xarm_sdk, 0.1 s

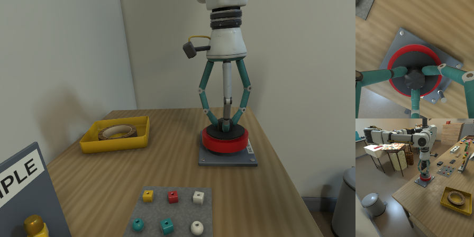R 447 -119 70, 0 0 -100, 63 -77 0, 30, tips 0 -21 199, 18 10 199, -18 12 199. Base. Camera 184 258 270, 70 -62 -37, -68 -73 -8
arm.set_servo_cartesian([446.9, -118.6, 70.5, 180.0, 0.0, 39.4])
arm.set_gripper_position(145)
arm.move_thumb(0.0, -21.0, 198.8)
arm.move_index(18.4, 10.1, 199.1)
arm.move_middle(-18.2, 12.3, 198.9)
base.move(0.0, 0.0, 0.0)

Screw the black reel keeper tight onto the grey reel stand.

arm.set_servo_cartesian([446.0, -118.4, 70.4, 180.0, 0.0, -0.1])
arm.set_gripper_position(71)
arm.move_thumb(0.0, -10.4, 195.8)
arm.move_index(4.5, 4.9, 195.1)
arm.move_middle(-7.1, 1.3, 194.9)
base.move(-0.1, 0.0, 0.0)
